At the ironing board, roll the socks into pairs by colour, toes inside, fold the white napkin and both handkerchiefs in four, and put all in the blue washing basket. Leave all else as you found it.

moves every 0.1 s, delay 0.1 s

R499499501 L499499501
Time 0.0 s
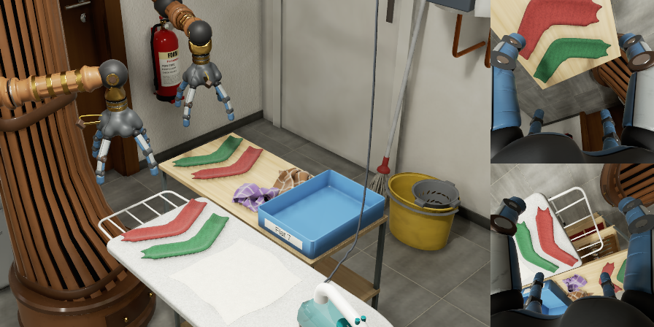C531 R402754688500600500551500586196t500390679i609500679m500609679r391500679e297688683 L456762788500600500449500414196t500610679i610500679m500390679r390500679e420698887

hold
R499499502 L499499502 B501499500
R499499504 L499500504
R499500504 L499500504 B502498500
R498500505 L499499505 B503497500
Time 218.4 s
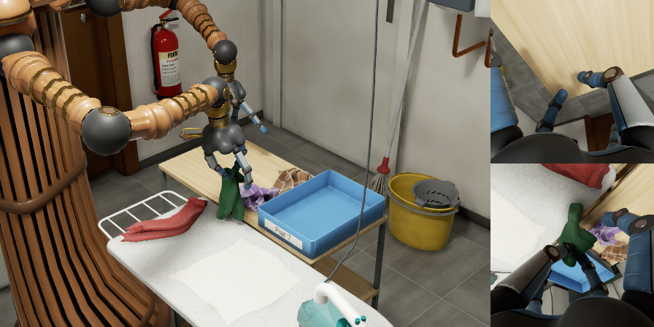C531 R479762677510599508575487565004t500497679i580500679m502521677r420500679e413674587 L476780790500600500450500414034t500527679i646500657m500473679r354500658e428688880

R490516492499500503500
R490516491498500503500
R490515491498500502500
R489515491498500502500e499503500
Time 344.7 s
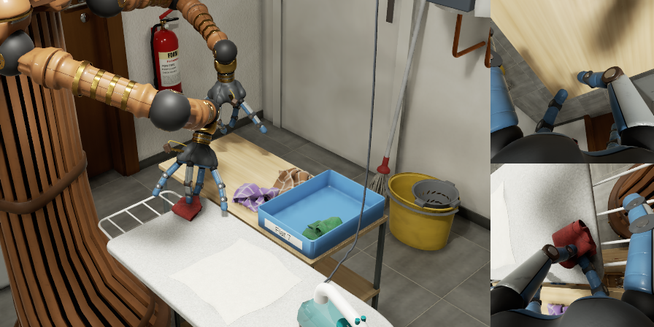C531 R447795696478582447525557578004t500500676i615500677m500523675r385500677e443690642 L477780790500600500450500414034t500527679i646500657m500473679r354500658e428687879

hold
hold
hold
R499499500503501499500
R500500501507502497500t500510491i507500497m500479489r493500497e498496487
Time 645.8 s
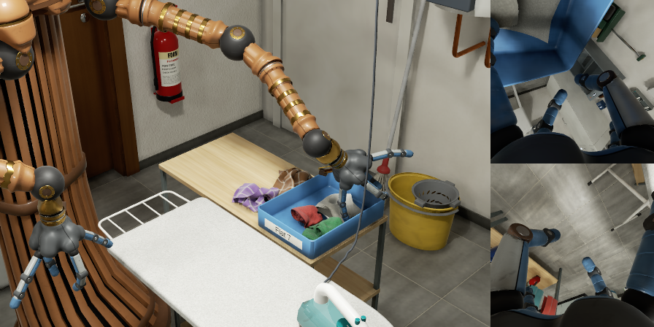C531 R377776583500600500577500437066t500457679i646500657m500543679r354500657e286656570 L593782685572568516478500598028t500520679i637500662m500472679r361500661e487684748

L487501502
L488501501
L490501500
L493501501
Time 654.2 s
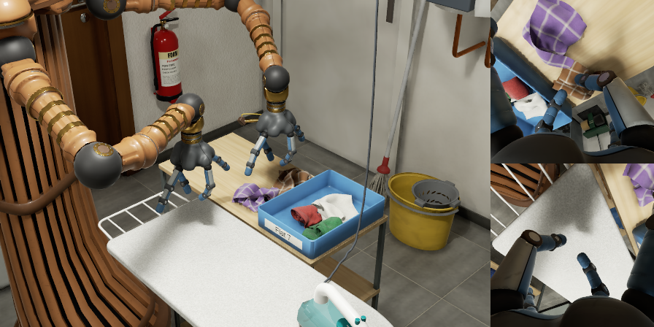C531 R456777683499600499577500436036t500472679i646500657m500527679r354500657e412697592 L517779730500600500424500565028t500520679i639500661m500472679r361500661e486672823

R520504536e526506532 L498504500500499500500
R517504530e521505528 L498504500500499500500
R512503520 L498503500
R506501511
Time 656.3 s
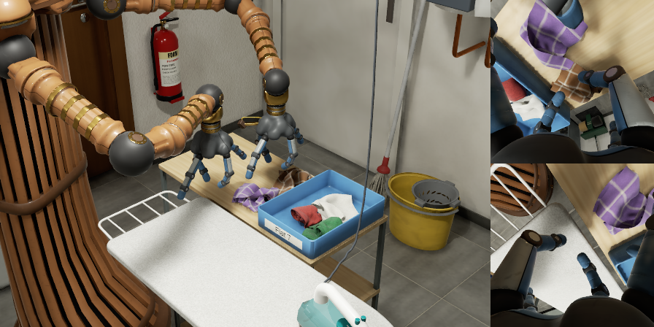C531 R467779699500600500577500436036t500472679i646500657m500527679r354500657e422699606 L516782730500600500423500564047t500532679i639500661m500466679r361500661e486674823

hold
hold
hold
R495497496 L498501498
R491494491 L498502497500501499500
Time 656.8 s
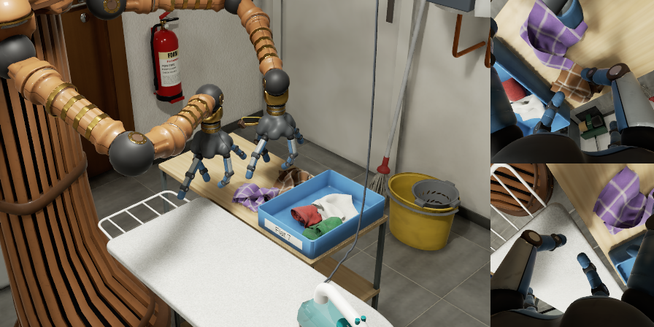C531 R466779699500600500577500436036t500472679i646500657m500527679r354500657e422699605 L516782730500600500423500564050t500535679i639500661m500465679r361500661e486674822

R485490483 L497504496500503499500
R478486476e484492476 L496506495501505499500
R473486470e478490470 L496508494501506499500
R471487465501500500500e470492466 L497509494501507499500
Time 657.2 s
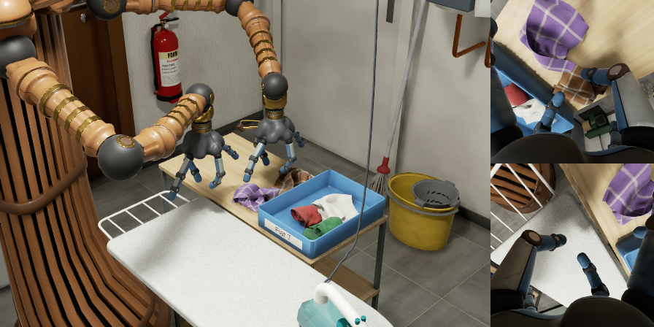C531 R458774689501600500577499436036t500472679i646500657m500527679r354500657e414696594 L516785728501600501428500569050t500535679i639500661m500465679r361500661e487675820

R471490463502500499500e462494462 L497509495501506499500
R471492461502500499500e457496463 L497509495501505499500
R472493459502500499500e453494464 L497510495501506498500
R473494458502500499500e450491465 L497510495501506498500
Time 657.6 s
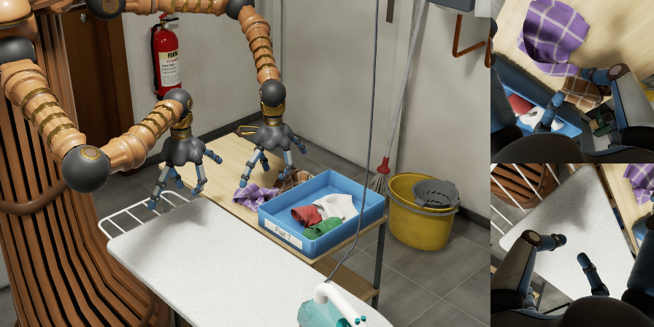C531 R445770672504600503577499436036t500472679i646500657m500527679r354500657e394694578 L515790726503600502435500576050t500535679i639500661m500465679r361500661e488677817

R473495458502500499500e447490468 L497510496501505499500
R474495458502500499500e444489471 L498510497501505499500
R475494458504500497500e435489474 L499511498500504499500
R475493458505500496500e428486476 L499511499
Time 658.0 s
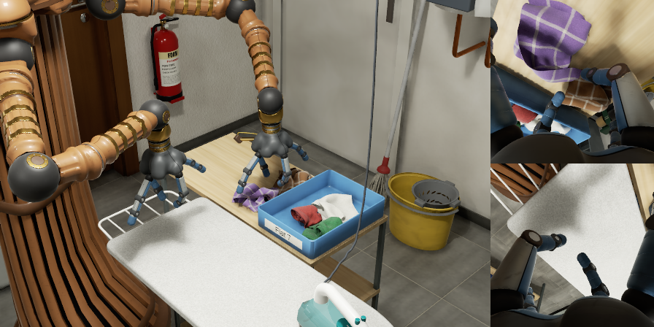C531 R434768654508599508577499437036t500472679i646500657m500527679r354500657e367689564 L514795724504600503440500580050t500535679i639500661m500465679r361500661e488680814

R476493458506500496500e428479481 L498511500500501500500
R478493458506500495500e428476487 L498512500
R478494458507500495500e430462490 L499512500500501500500
R477495458509501494500e430455496 L500512500
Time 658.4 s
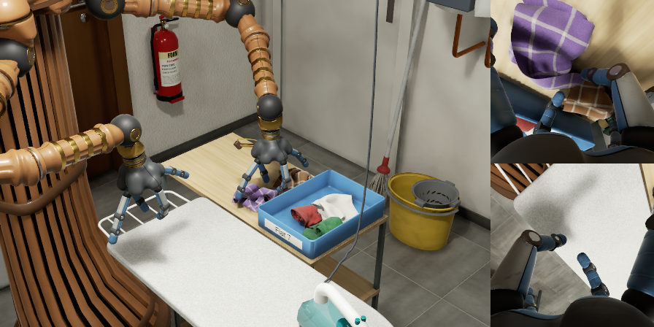C531 R424765635515597518578500437036t500472679i646500657m500527679r354500657e333677558 L514800724504600503442500581050t500535679i639500661m500465679r361500661e488683812

R479495461509501493500e430471504 L500510501
R482496466509500492500e433491511 L499508501
R487497476508500494500e453499511 L499505501
R492499485505500496500e474502508 L499504501
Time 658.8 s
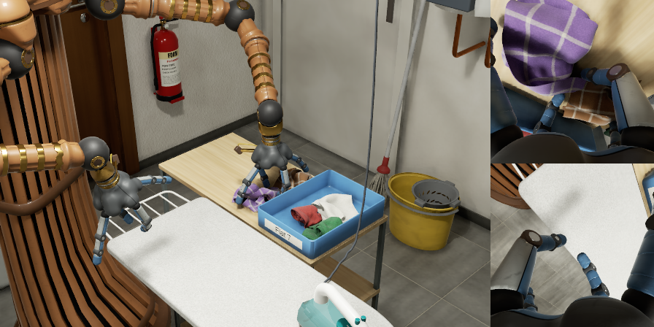C531 R416763621526592531577500436036t500472679i646500657m500527679r354500657e305669562 L514804724504600503442500581050t500535679i639500661m500465679r361500661e488686811

R497500494502500498500e492500503
hold
hold
hold
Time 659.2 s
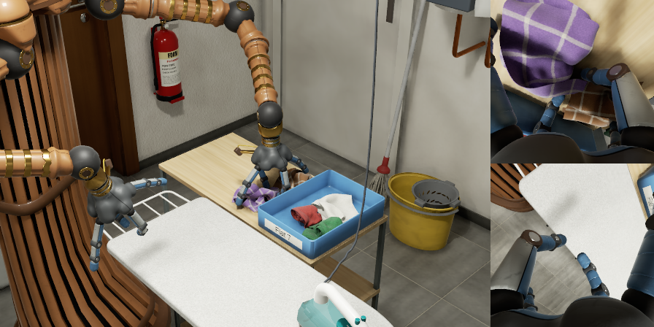C531 R416763619527591532577500436036t500472679i646500657m500527679r354500657e302669563 L514805724504600503442500581050t500535679i639500661m500465679r361500661e488686811

hold
hold
R499499502
R499499503 L500499502
hold
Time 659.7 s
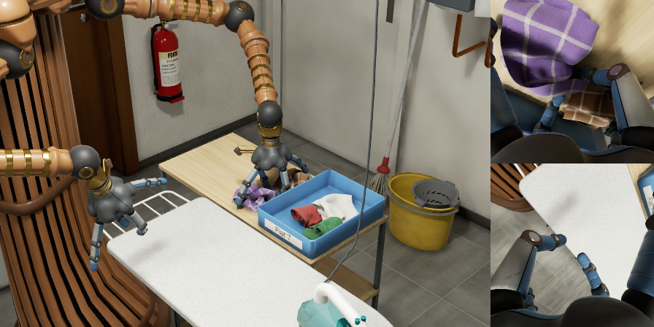C531 R416763619527591532577499436036t500472679i646500657m500527679r354500657e302669563 L514805724504600503442500581050t500535679i639500661m500465679r361500661e488686811

hold
hold
Lt500492502m500506501
Lt500491501
Lt500491501m500506501
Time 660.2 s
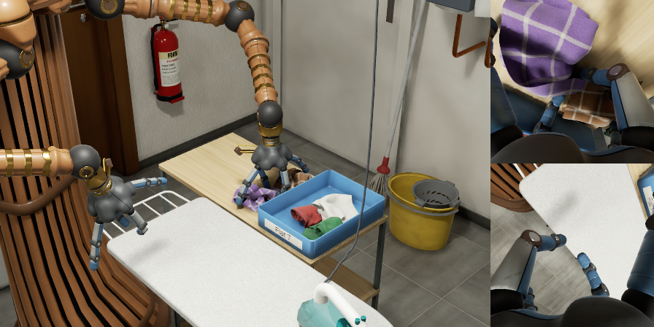C531 R416763619527591532577499436036t500472679i646500657m500527679r354500657e302669563 L514805724504600503442500581045t500531680i639500661m500467680r361500661e487686811

Lt500490499m500506500
Lt500490500m500506500
Lt500489498m500506500
Lt500490498m500506500
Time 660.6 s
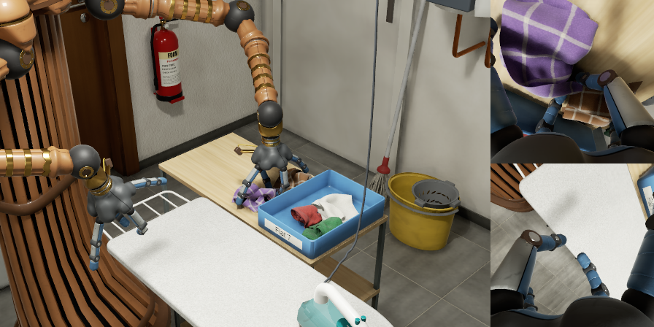C531 R416763619527591532577499436036t500472679i646500657m500527679r354500657e302669563 L514805724504600503442500581025t500519680i639500661m500475680r361500661e487686811

Lt500488497m500507499
Lt500486495m500506500
L499500502t500491496m500507499
Lt500497498m500509497
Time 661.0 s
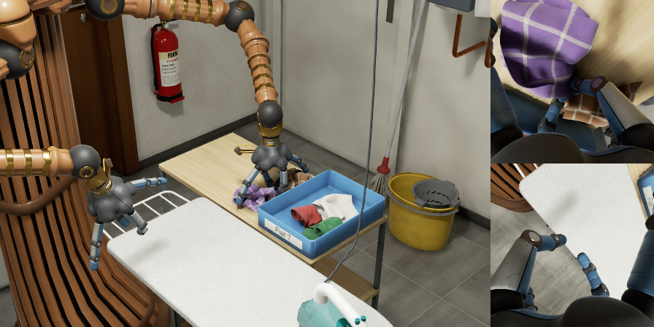C531 R416763619527591532577499436036t500472679i646500657m500527679r354500657e302669563 L514805724504600503442500581003t500504676i639500661m500481680r361500661e487686811

Lm500511495
hold
hold
hold
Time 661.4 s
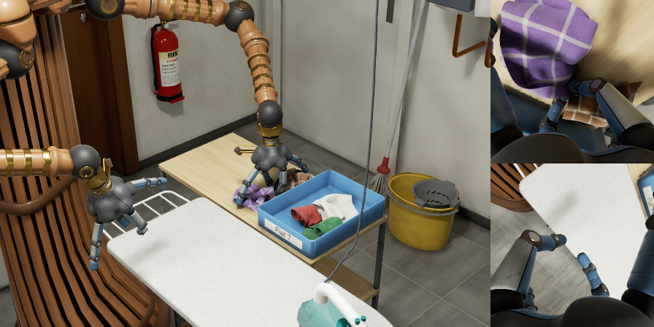C531 R416763619527591532577499436036t500472679i646500657m500527679r354500657e302669563 L514805724504600503442500581000t500505676i639500661m500485679r361500661e487686812

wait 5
L499496501
L499492501
L498486501499500500500
L497481501499500501500
L496477501499500502500e502486503
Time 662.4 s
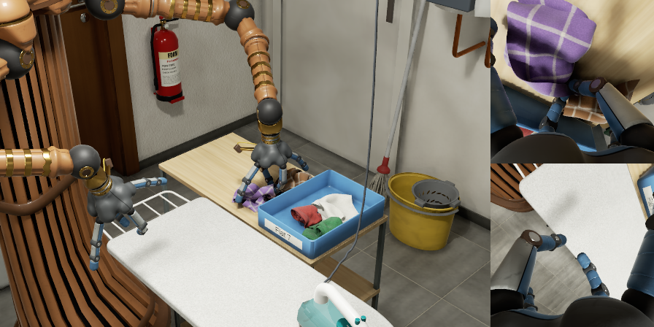C531 R416763619527591532577499436036t500472679i646500657m500527679r354500657e302669563 L514800724504600502442500581000t500505676i639500661m500485679r361500661e487683814

L495474499499499502500
L494472498
L494473498499499501500
L493473498499499501500
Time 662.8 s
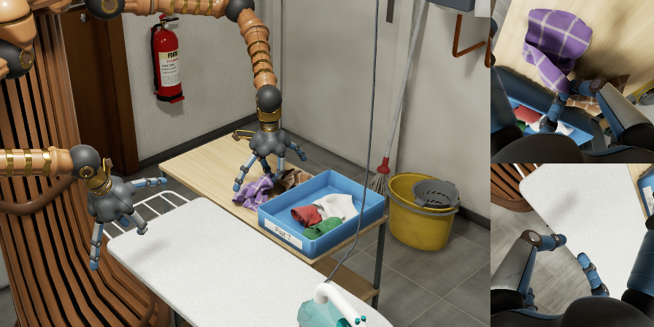C531 R416763619527591532577499436036t500472679i646500657m500527679r354500657e302669563 L512789723502600501441500581000t500505676i639500661m500485679r361500661e488676816

L493473497499498501500e502486500
L493473496e502485500
L492473495500499502500e502487499
L492474496500498501500e502487498
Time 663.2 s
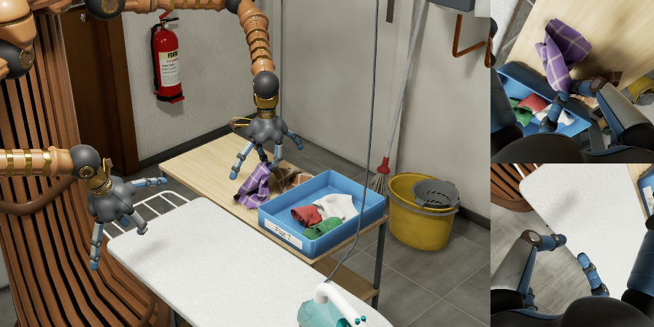C531 R416763619527591532577499436036t500472679i646500657m500527679r354500657e302669563 L509777721501600500439501579000t500505676i639500661m500485679r361500661e488670817

L491474495500498501500e502488497
L491474495500498500500e502488496
L490475494500498500500e502488496
L491478495e502490495
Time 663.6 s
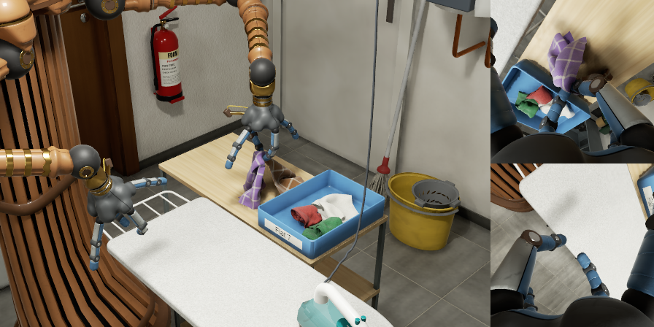C531 R416763619527591532577499436036t500472679i646500657m500527679r354500657e302669563 L505765718501600500437500577000t500505676i639500661m500485679r361500661e489664817

L492481495500499501500e502492495
L494486497e502493496
L496491498500499500500
hold
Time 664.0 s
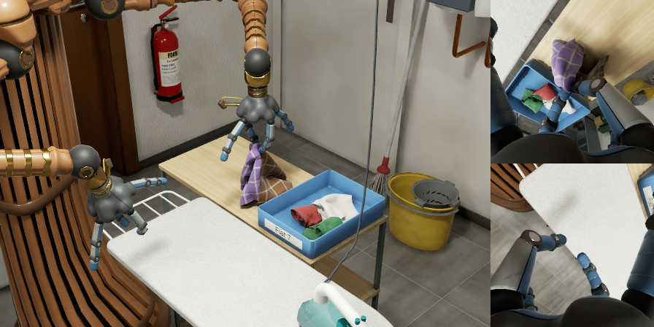C531 R416763619527591532577499436036t500472679i646500657m500527679r354500657e302669563 L502758716500600500435500576000t500505676i639500661m500485679r361500661e489660816

hold
hold
hold
hold
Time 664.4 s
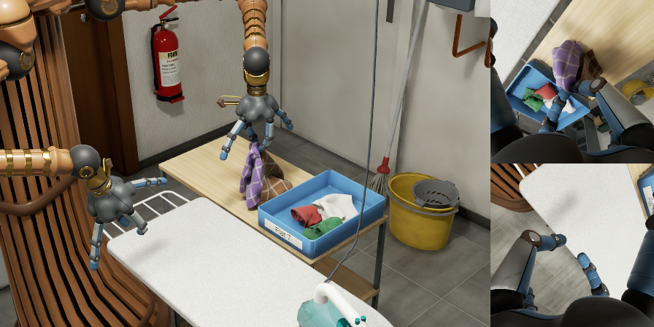C531 R416763619527591532577499436036t500472679i646500657m500527679r354500657e302669563 L502758716500600500435500576000t500505676i639500661m500485679r361500661e489660816

hold
hold
hold
hold
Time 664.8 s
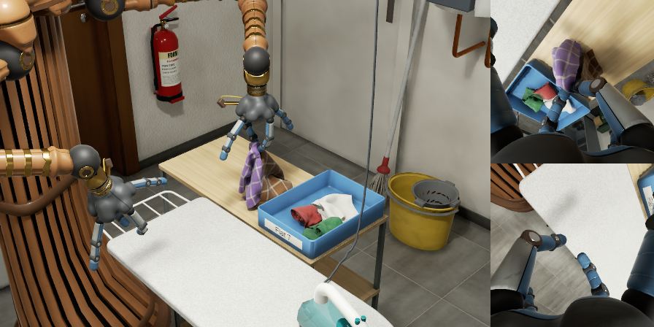C531 R416763619527591532577499436036t500472679i646500657m500527679r354500657e302669563 L502758716500600500435500576000t500505676i639500661m500485679r361500661e489660816

hold
hold
hold
hold
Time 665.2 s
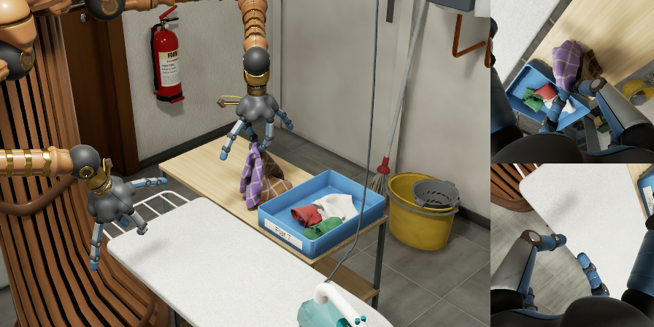C531 R416763619527591532577499436036t500472679i646500657m500527679r354500657e302669563 L502758716500600500435500576000t500505676i639500661m500485679r361500661e489660816

R500499502
R501498505501500500500 L499495501499500500500
R503497509502501499500 L498490501
R506495515504502496500 L496483501499500499500
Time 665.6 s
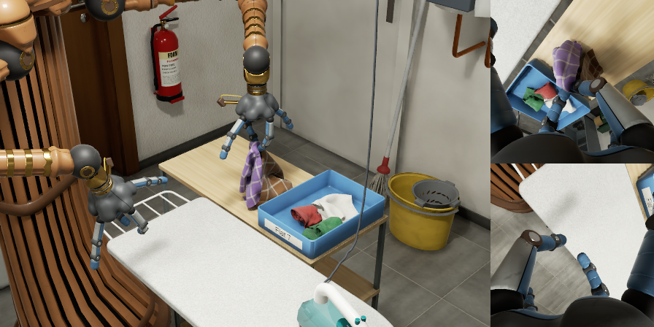C531 R417763621528590534577500436036t500472679i646500657m500527679r354500657e302670563 L502756716500600499435500576000t500505676i639500661m500485679r361500661e489659817

R510493521506503494500 L495476500499500499500
R513492526507503494500 L494470499499500499500e499484502
R514491529508503493500 L494467500498500499500e498482502
R516492530508504492500 L495468499498500499500e497481505
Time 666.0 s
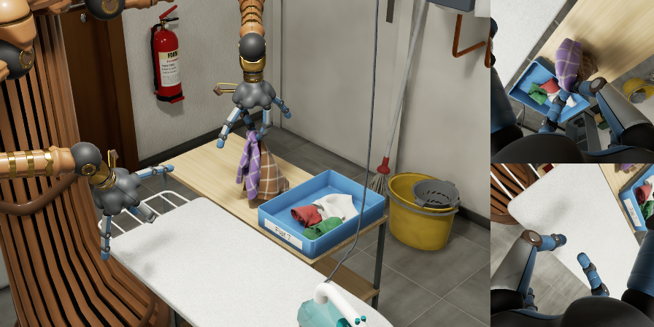C531 R423759632538583541574500432036t500472679i646500657m500527679r354500657e301679565 L499743715502600497435504576000t500505676i639500661m500485679r361500661e488652819

R516492530508504492500 L494469500498500499500
R516492530508503492500 L494469500498500498500
R516492530508503491500 L494471500498500498500
R516493531508503491500 L494473500497500498500
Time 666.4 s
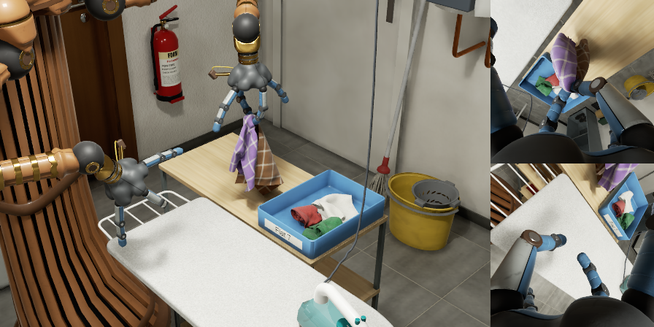C531 R431756645550572548570500429036t500472679i646500657m500527679r354500657e301693568 L497730714505600494435508576000t500505676i639500661m500485679r361500661e486645822

R516493531508503491500 L494473500497500498500e496487505
R517494531508503491500 L495474500497500498500e496486505
R517494529508503492500 L495476500497500497500e496489504
R515495526507503493500 L496479500497500498500e496492505
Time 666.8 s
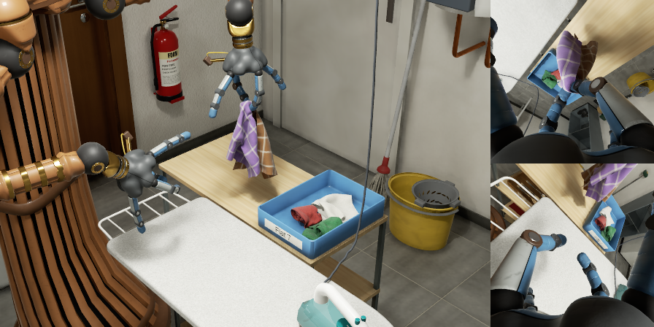C531 R439753658560559554567500426036t500472679i646500657m500527679r354500657e303709575 L495719714509599490435514575000t500505676i639500661m500485679r361500661e484639825

R513496523506502493500 L496482500497500498500e496493504
R508497517504501495500 L497488501
R505498510503501497500 L498492501
hold
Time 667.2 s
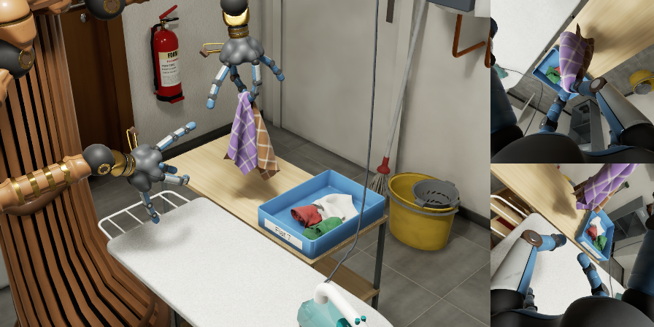C531 R444751665565551556565500424036t500472679i646500657m500527679r354500657e304719580 L494713713511599487436517575000t500505676i639500661m500485679r361500661e483636827

hold
R499499501
hold
hold
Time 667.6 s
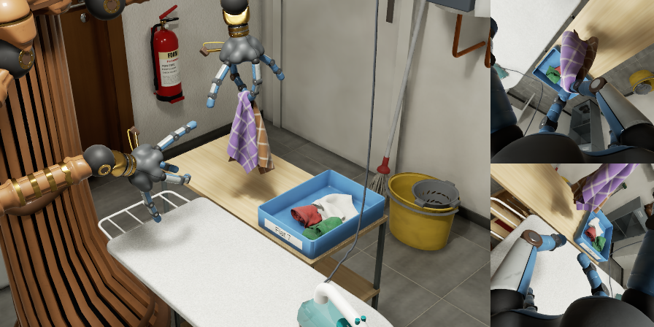C531 R445751665566550556565500424036t500472679i646500657m500527679r354500657e305719580 L494713713511599487436517575000t500505676i639500661m500485679r361500661e483636827

hold
hold
hold
hold
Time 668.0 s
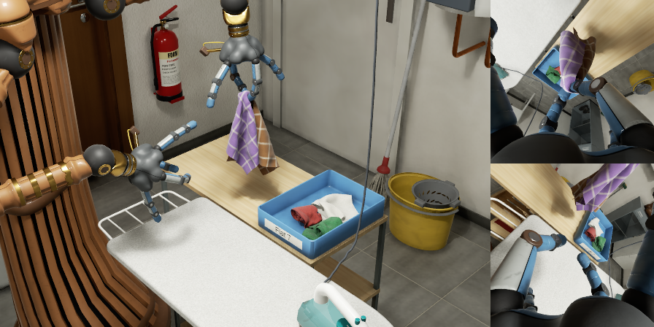C531 R444751666566550556565500424036t500472679i646500657m500527679r354500657e305719580 L494713713511599487436517575000t500505676i639500661m500485679r361500661e483636827

hold
hold
hold
hold
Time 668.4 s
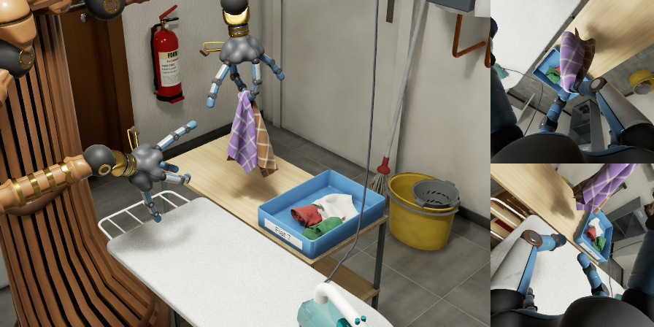C531 R444751665566550556565500424036t500472679i646500657m500527679r354500657e305719580 L494713713511599487436517575000t500505676i639500661m500485679r361500661e483636827

hold
hold
hold
hold
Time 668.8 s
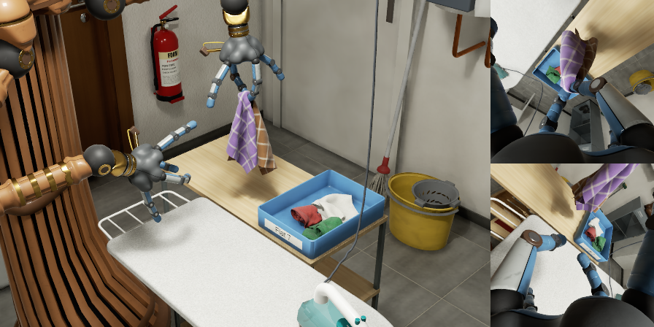C531 R444751665566550556565500424036t500472679i646500657m500527679r354500657e304719580 L494713713511599487436517575000t500505676i639500661m500485679r361500661e483636827

hold
hold
hold
hold
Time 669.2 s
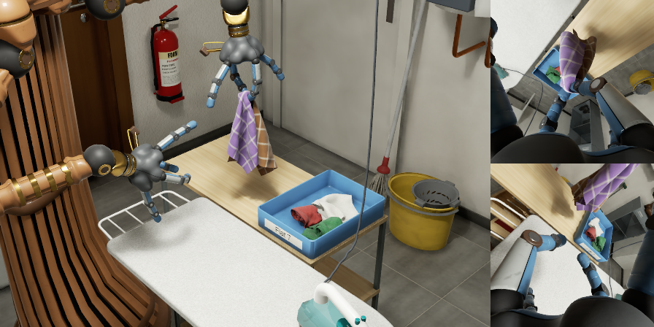C531 R444751665566550556565500424036t500472679i646500657m500527679r354500657e304719580 L494713713511599487436517575000t500505676i639500661m500485679r361500661e483636827

hold
hold
hold
hold
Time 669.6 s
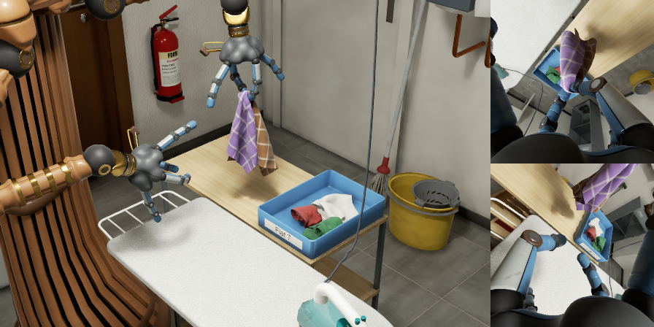C531 R444751665566550556565500424036t500472679i646500657m500527679r354500657e305719580 L494713713511599487436517575000t500505676i639500661m500485679r361500661e483636827

hold
hold
R500500502501500499500 L499498500500502499500
R502501503502499498500 L499497500499504499500
R506502505503497497500 L499495500499507500500
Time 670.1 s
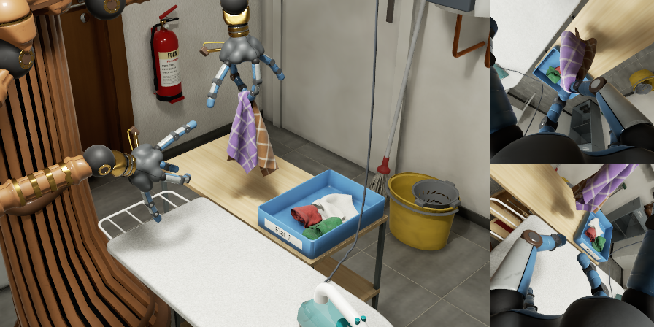C531 R445751666566549557565501424036t500472679i646500657m500527679r354500657e305719580 L494713713511598487438517576000t500505676i639500661m500485679r361500661e482636827

R510503506505496496500 L500493500500510500500
R513505507507495495500e520490488 L501491499500512500500
R514506507508495494500e523491488 L500490498500513500500
R515506507508495494500 L499490499500514500500
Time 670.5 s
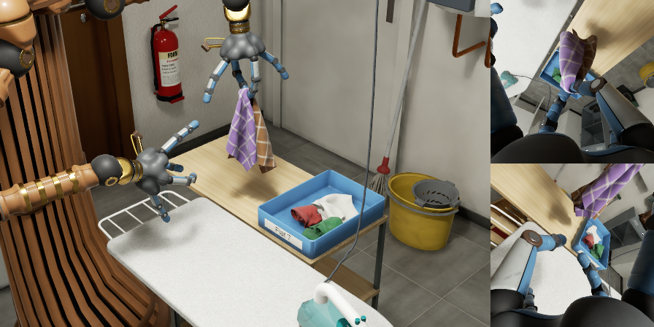C531 R450753669565539565570503429036t500472679i646500657m500527679r354500657e313716575 L495709712509598485451518585000t500505676i639500661m500485679r361500661e482637827

R515505507508495494500 L499490499500515500500
R515504508508495493500 L500490499500515500500e501499497
R514504509509495493500 L500490499500514500500e502501496
R514505509509495494500 L500489498500514500500e503504496
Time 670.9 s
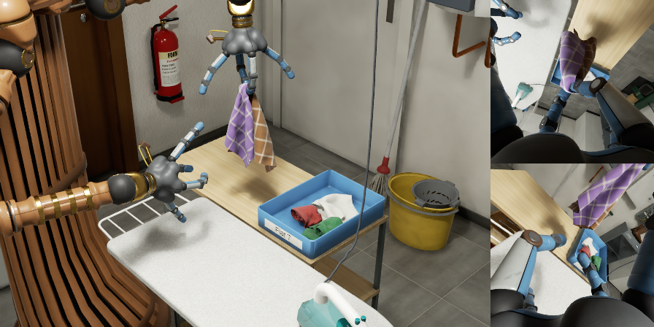C531 R457755672562524574576504435036t500472679i646500657m500527679r354500657e316731585 L495705711505598483471518594000t500505676i639500661m500485679r361500661e483637827

R515505509508495494500 L500490498500514500500e503504496
R516505509508495494500 L501491498500514500500e503503495
R516506509508495494500 L500490498500514500500e503503494
R515505508508495494500 L500490498500514500500e503502494
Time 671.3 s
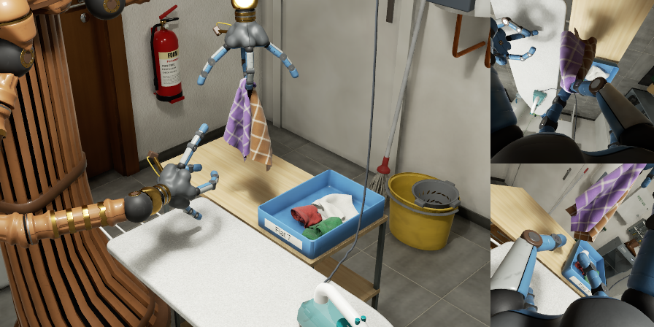C531 R464757676557508581581505442036t500472679i646500657m500527679r354500657e322747600 L495701710501598482493518598000t500505676i639500661m500485679r361500661e483639826

R515505508508495494500 L499490498500515500500e503501494
R515505509508495494500 L499489498500515500500
R515505509508495494500 L500490498500514500500
R515505508508495494500 L500490498500514500500
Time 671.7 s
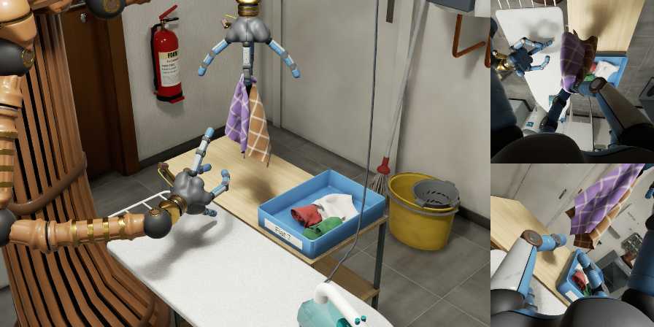C531 R471759679550492586586503450036t500472679i646500657m500527679r354500657e333757613 L496696709497598483516518597000t500505676i639500661m500485679r361500661e484639824

R515505509508495494500 L500490498500514500500
R514505508507496495500 L500491498500512500500
R511504507506497496500 L499493498500510500500e502498494
R506502505504498497500 L499494499500508500500e502499494
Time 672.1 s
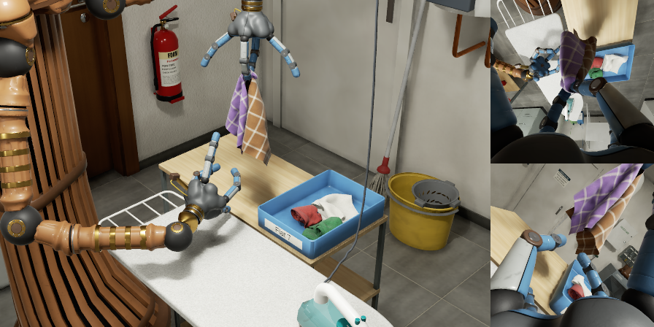C531 R478761683543478588590501457036t500472679i646500657m500527679r354500657e345761622 L496693708493598483535518592000t500505676i639500661m500485679r361500661e485640822

R503501503503499498500 L498495500500505499500e502501495
Le501501498
L498499500500500500500
hold
